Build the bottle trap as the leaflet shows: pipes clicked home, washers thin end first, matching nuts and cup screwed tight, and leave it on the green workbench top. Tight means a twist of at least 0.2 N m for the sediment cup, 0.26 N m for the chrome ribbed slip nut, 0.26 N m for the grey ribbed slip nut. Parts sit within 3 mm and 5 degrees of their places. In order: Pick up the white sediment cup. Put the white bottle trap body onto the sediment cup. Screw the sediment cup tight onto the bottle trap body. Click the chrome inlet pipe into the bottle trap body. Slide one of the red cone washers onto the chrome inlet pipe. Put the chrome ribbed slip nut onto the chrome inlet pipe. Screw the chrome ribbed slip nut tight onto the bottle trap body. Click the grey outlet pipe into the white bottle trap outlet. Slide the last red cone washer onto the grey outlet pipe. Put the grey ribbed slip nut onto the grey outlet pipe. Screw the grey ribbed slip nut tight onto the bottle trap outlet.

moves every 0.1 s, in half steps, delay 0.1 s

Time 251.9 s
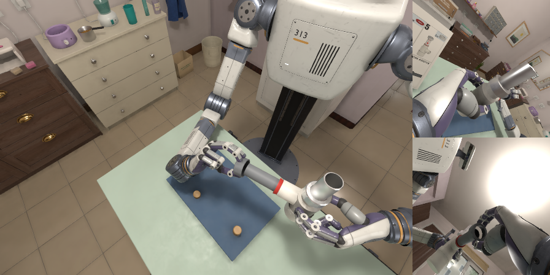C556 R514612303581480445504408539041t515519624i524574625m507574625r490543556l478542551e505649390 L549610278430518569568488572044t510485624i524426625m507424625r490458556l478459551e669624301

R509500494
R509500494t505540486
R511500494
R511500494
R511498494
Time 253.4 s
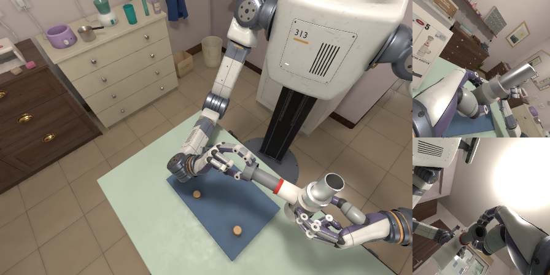C556 R518611300582491444513407533041t516518624i524574625m507574625r490543556l478542551e502648390 L549610278430518569568488572044t510485624i524426625m507424625r490458556l478459551e669624301

R509500494508500511500
R509500494
R509500494503500504500
R511502494
R511500494500500502500
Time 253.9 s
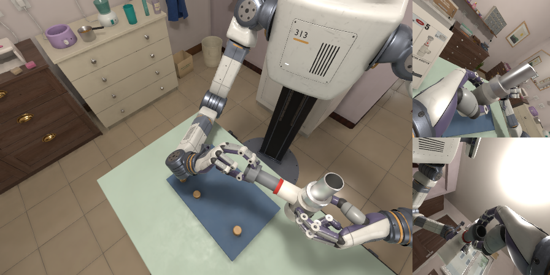C556 R520611299583500444520406528041t516518624i524574625m507574625r490543556l478542551e500647390 L549610278430518569568488572044t510485624i524426625m507424625r490458556l478459551e669624301

R511500492
R511500492
R511500494 Lm498519495
R511500494
R511500494
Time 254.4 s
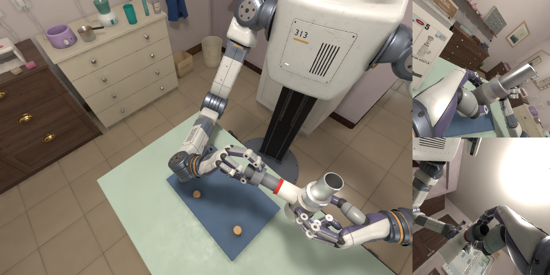C556 R523611297583501444520406528041t516518624i524574625m507574625r490543556l478542551e501647389 L549610278430518569568488572044t510485624i524426625m507424625r490458556l478459551e669624301

R509500494
R509500494
R511500494
R511498494
R511498494
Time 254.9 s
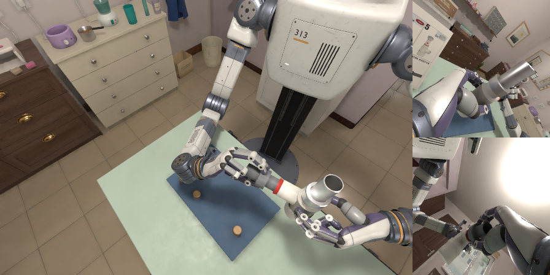C556 R525611295583501444520406528041t516518624i524574625m507574625r490543556l478542551e502647387 L549610278430518569568488572044t511485624i524426625m505424626r490458556l478459551e669624301

R511500494
R509500492
R509500492
R511500494
R511500494
